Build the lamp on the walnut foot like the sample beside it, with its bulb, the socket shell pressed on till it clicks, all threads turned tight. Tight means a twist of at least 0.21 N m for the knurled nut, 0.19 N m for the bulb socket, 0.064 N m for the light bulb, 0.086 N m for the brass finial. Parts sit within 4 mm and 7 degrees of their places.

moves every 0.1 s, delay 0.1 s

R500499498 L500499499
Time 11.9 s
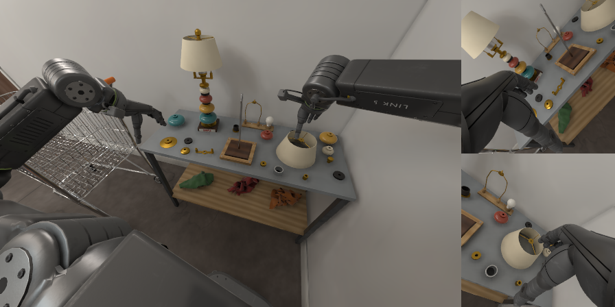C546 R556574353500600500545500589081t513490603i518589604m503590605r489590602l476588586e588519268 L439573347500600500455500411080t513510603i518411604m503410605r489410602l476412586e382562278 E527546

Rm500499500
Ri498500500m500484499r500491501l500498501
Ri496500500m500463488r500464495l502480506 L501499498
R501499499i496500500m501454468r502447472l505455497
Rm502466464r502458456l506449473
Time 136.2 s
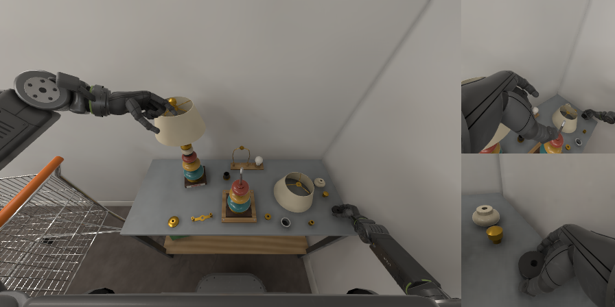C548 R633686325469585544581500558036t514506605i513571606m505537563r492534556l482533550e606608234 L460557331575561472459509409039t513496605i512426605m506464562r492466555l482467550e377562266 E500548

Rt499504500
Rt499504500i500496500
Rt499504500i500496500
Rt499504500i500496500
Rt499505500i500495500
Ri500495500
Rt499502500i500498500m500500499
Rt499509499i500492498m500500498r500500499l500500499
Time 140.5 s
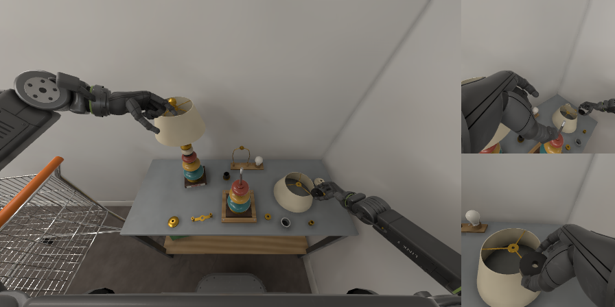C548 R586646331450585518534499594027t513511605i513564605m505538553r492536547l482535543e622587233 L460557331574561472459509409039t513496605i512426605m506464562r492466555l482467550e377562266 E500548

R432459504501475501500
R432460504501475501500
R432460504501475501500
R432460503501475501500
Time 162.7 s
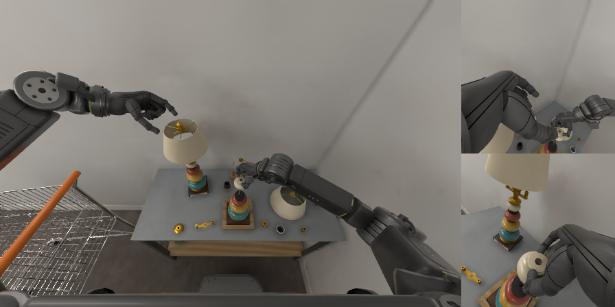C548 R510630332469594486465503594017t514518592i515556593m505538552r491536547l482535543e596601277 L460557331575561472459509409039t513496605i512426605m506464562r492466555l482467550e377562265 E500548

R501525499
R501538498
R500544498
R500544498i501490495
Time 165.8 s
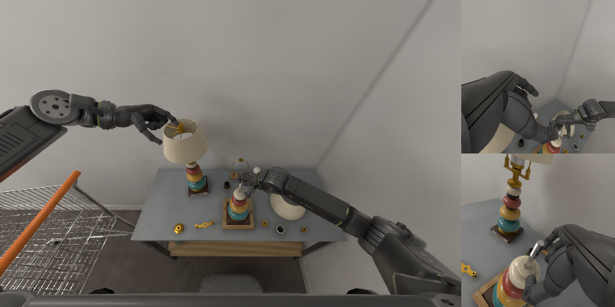C548 R515643334467593485466503594030t513510591i513569591m505536562r492534555l482533550e598603273 L458571330575561474461509409041t513497605i512424605m506464562r492466555l482467550e376564260 E500548

R556472516494510509500 L490575492501497502500
R563475518492511511500 L489575491501496503500
R565475516489512512500 L488575490500495503500
R562468512485511512500 L486575488500493504500
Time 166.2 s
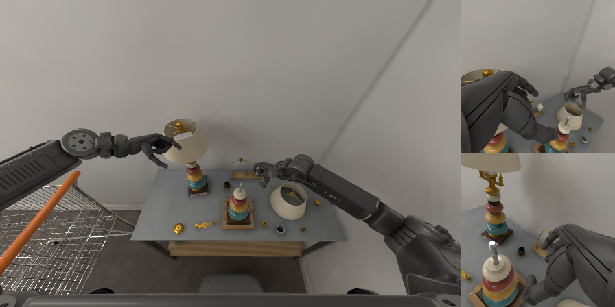C548 R535633340454587481477509597030t513510591i513569591m505536562r492534555l482533550e608594269 L454597328574563478465509407041t513497605i512424605m506464562r492466555l482467550e374566254 E500548

R557461507480511511500 L484575486500492504500
R548454501476509510500 L482574484500490504500
R540451496474507509500 L481573483499489505500
R529456493476505508500 L480573481499488505500
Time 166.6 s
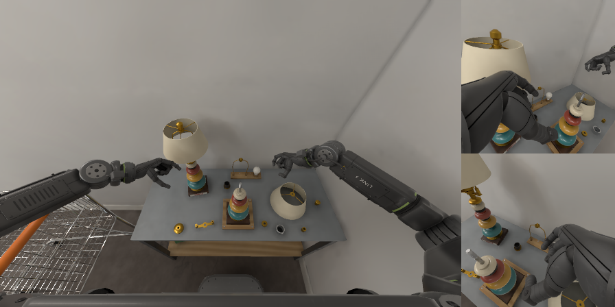C548 R548621340444576468485528595030t513510591i513569591m505536562r492534555l482533550e615584267 L449618325574565484473508404041t513497605i512424605m506464562r492466555l482467550e373569249 E500548

R521465493481504506500 L479572480498488505500e502514489
R512478494487502503500 L478572479499487505500
L479572478498487505500
R502495498 L480573478498487505500
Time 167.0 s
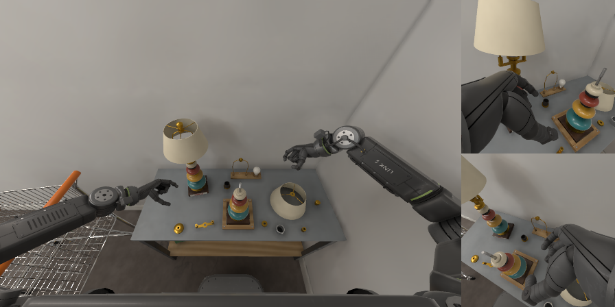C548 R554612339439567458486543589030t513510591i513569591m505536562r492534555l482533550e617580268 L443641320573568493486505401041t513497605i512424605m506464562r492466555l482467550e375575245 E500548

L480573478498488505500
L481573478499488505500
L482573478499489505500
L483573479499489504500
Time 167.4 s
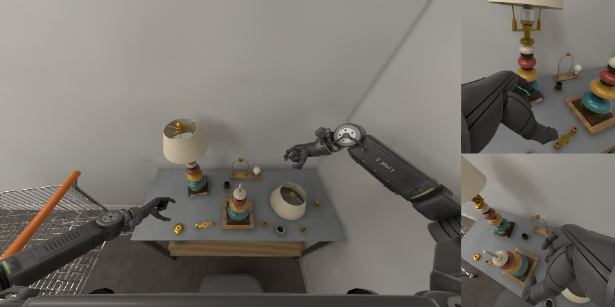C548 R554612339439567457486544589030t513510591i513569591m505536562r492534555l482533550e617580268 L436667313569572502499503400041t513497605i512424605m506464562r492466555l482467550e380590236 E500548

L483573480498489504500
L484572480498490504500
L486570481498491504500
L489559483499492503500
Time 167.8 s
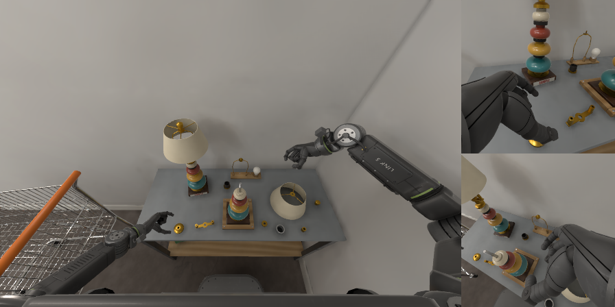C548 R554612339439567457486544589030t513510591i513569591m505536562r492534555l482533550e617580269 L431687308567574507509501400041t513497605i512424605m506464562r492466555l482467550e393606228 E500548

L493546486499494502500
L496528491500496502500
hold
L499505498500499501500
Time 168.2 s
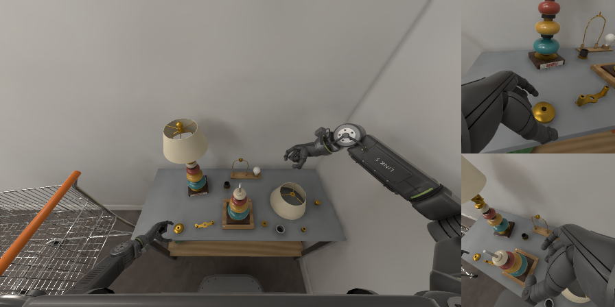C548 R554612339439567457486544589030t513510591i513569591m505536562r492534555l482533550e616580269 L429699305565575510514501401041t513497605i512424605m506464562r492466555l482467550e403614226 E500548

hold
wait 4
R499500499 L500499500
L501499500
hold
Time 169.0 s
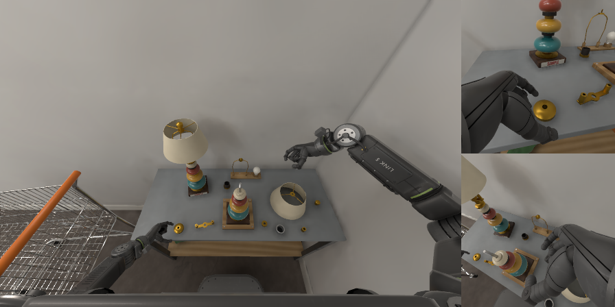C548 R553612339439567457486544589030t513510591i513569591m505536562r492534555l482533550e616580269 L429699305565576510515501401041t513497605i512424605m506464562r492466555l482467550e403614226 E500548

hold
hold
L504508510
L508516520
L510524524
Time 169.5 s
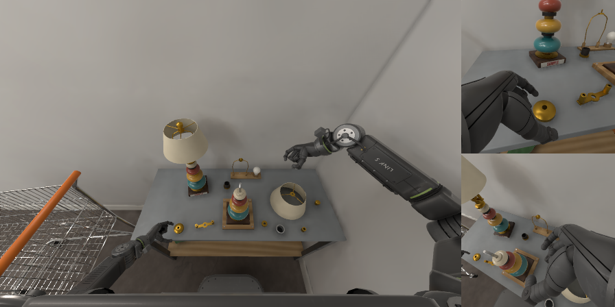C548 R553612339439567457486544589030t513510591i513569591m505536562r492534555l482533550e616581269 L430700306565576510514501401041t513497605i512424605m506464562r492466555l482467550e405616229 E500548

L509527521e525517535
L507527513
L504525506
L502517502
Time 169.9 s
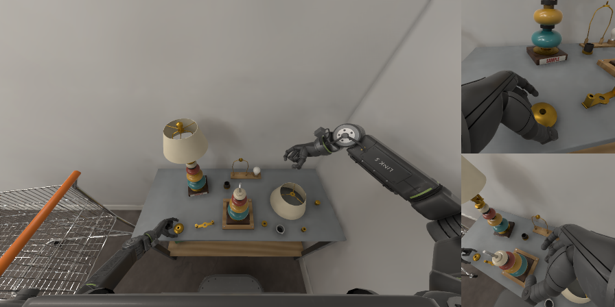C548 R553612339439567457486544589030t513510591i513569591m505536562r492534555l482533550e616580268 L432708312565575510514501401041t513497605i512424605m506464562r492466555l482467550e413621239 E500548

hold
hold
L500502499t499497500i500502500
Lt499495500i501504500
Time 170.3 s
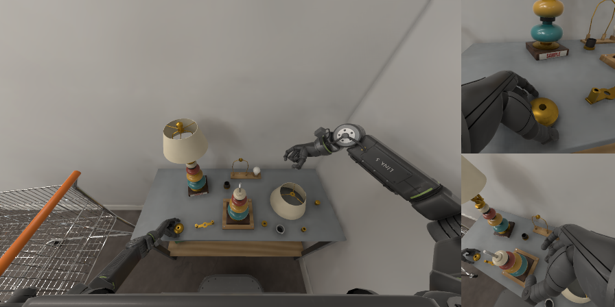C548 R553612339439567457486544589030t513510591i513569591m505536562r492534555l482533550e616581269 L432712313565576510514501401041t514498604i513424605m506464562r492466555l482467550e415622242 E500548

Li500505500
Lt498495500
Li500506500
Lt498495500
hold
Li499506500
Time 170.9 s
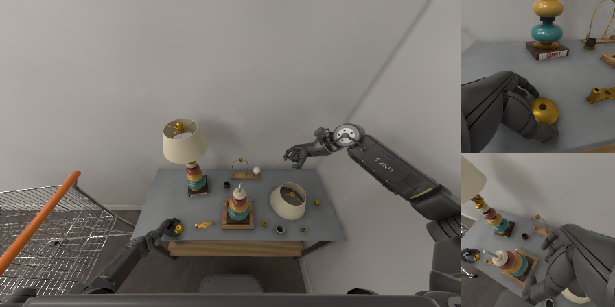C548 R553612339439567457486544589030t513510591i513569591m505536562r492534555l482533550e616581269 L432712313565576510515501401034t515493604i513430605m506464562r492466555l482467550e415622242 E500548

Lt497495500
hold
Li499505500
Lt498495500i499505500
hold
Lt498495500
Lt498495500
Lt498500500
Lt498499500i500501500
Lt498492499i500508499m500500499
Lt499485498i501514498m500500497r500500497l500500498
Lt499481497i501519497l501500498
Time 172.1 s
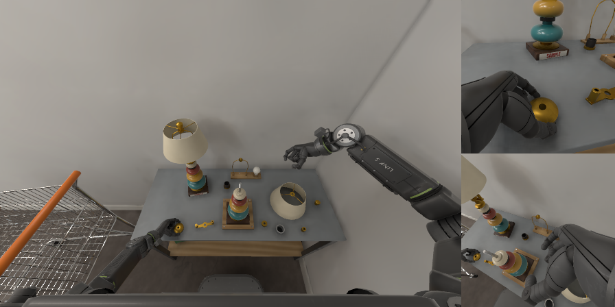C548 R553612339439567457486544589030t513510591i513569591m505536562r492534555l482533550e616581269 L432712313565576510515501401029t515489604i514432605m506464561r492466554l482467549e415622242 E500548

L500499498m500500497
L500492499t499481497i501520497m500500497r500500498l501499498
L500483499r499500498
L500477499m500500497r499500498l500500498
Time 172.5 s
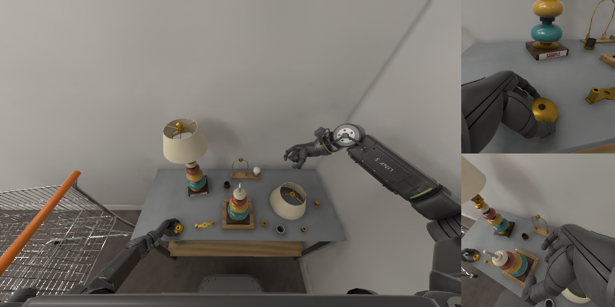C548 R553612339439567457486544589030t513510591i513569591m505536562r492534555l482533550e616580268 L432710313564576510515501401028t514489604i513433605m506464557r492466551l483467547e413621239 E500548

L500477498
L500483498t501481497m500500497r500500498l500500498
hold
hold
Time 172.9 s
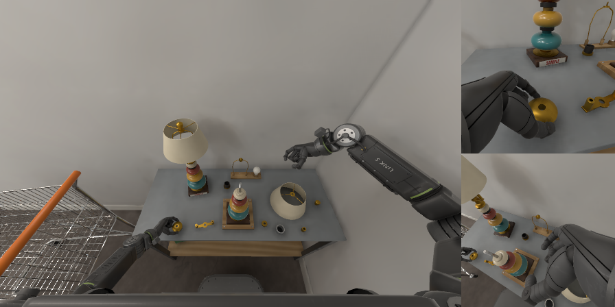C548 R553612339439567457486544589030t513510591i513569591m505536562r492534555l482533550e616580269 L433704313564576510515501401028t513489604i513433605m506464554r492466549l482467545e408618235 E500548

Lm500499499r500499498l500499499
hold
L500499499
L501497499500502500500
L507485497500510498500t502481497r500499499l500499499
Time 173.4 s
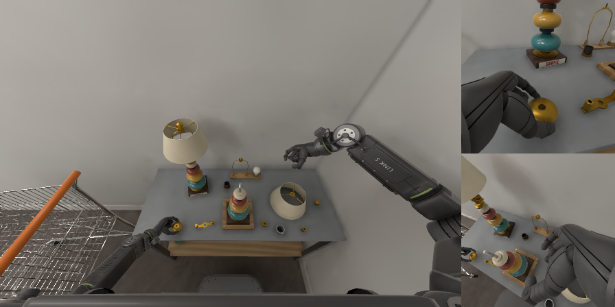C548 R553612339439567457486544589030t513510591i513569591m505536562r492534555l482533550e616580269 L433704313565576510515501401028t513489604i513433605m506463553r492465547l482466544e408618235 E500548

L515471496499519496500
L523457493498528495500
L528449492497533494500
L533442492496536494500e462466528
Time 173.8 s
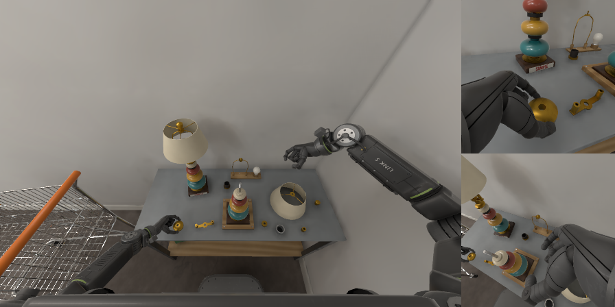C548 R553612339439567457486544589030t513510591i513569591m505536562r492534555l482533550e616581269 L437695312568574496495500400028t514489604i513433605m506463553r492464547l482465543e399612238 E500548

L536438495496535495500e468466532
L539436500497531497500e473467535
L540435506497526499500
L542436513499519501500
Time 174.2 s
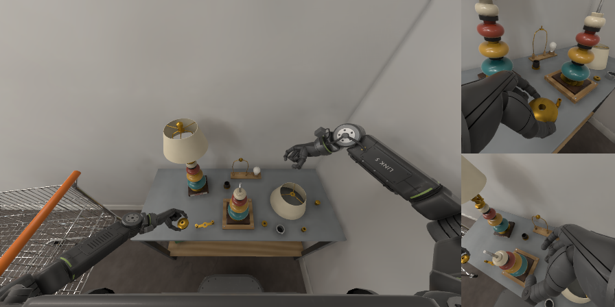C548 R553612339439567457486544589030t513510591i513569591m505536562r492534555l482533550e617580268 L450674310564570467457497410028t514489604i513433605m506463553r492464547l482465543e389601248 E500548

L542437519500513502500
L545440523501508503500
L547442525502505503500
L550445525
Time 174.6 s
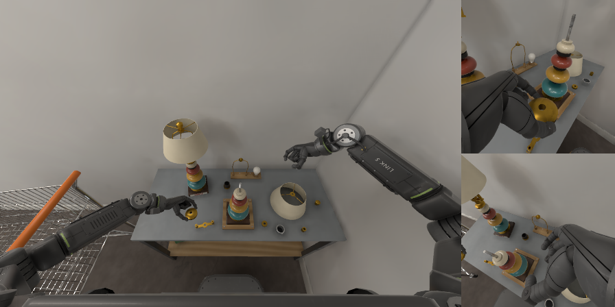C548 R553612339439567457486544589030t513510591i513569591m505536562r492534555l482533550e617580268 L464655317557572460447495415028t514489604i513433605m506463553r492464547l482465543e387595258 E500548

L554448524503502502500
L558452522
L561456520503501500500
L563459519502501500500
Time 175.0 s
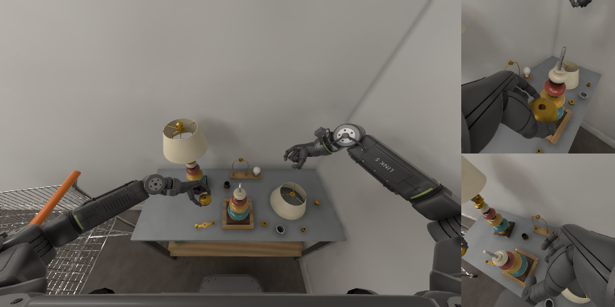C548 R553612338439567457486544589030t513510591i513569591m505536562r492534555l482533550e617580268 L481640324555574461445497416028t514489604i513433605m506463553r492464547l482465543e392594270 E500548

L564461517502502499500
L563463516502501499500e539503542
L560467515503501499500
L548481512
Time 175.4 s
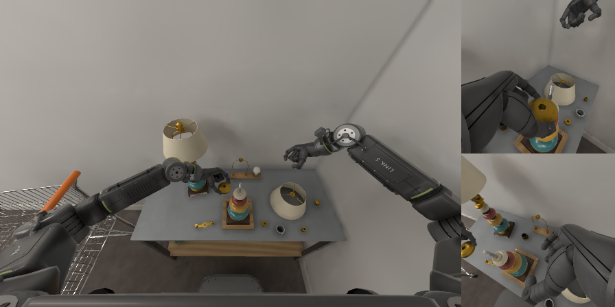C548 R553612338439567457486544589030t513510591i513569591m505536562r492534555l482533550e616580268 L501629330554574461444498417028t514489604i513433605m506463553r492464547l482465543e404596282 E500548

L534495508502501499500
L518503503
hold
L502502499
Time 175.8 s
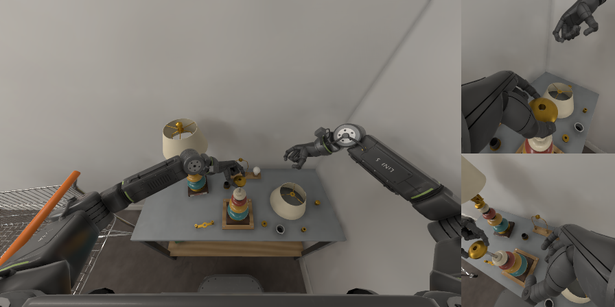C548 R553612338439567457486544589030t513510591i513569591m505536562r492534555l482533550e616580268 L510627332554575462443500418028t514489604i513433605m506463553r492464547l482465543e410597286 E500548

hold
L499500499
hold
hold
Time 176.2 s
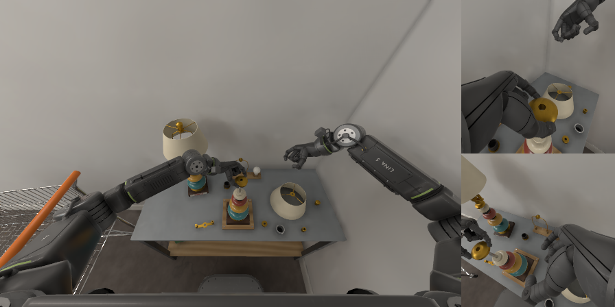C548 R553612338439567457486544589030t513510591i513569591m505536562r492534555l482533550e616580268 L510628332555575462443500418028t514489604i513433605m506463553r492464547l482465543e411598287 E500548

hold
hold
L498499498
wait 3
L499501499
L498503500
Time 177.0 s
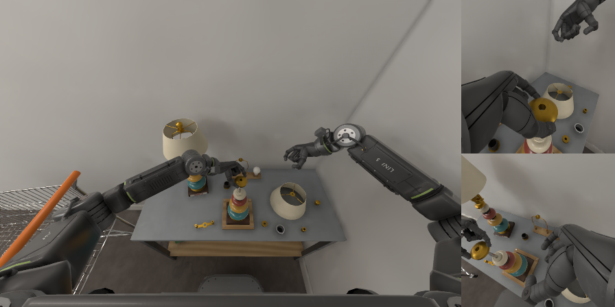C548 R553612338439567457486544589030t513510591i513569591m505536562r492534555l482533550e616580268 L510628332555575462443500418028t514489604i513433605m506463553r492464547l482465543e410597286 E500548

L498506500
L499509499
L499511499
L499511499
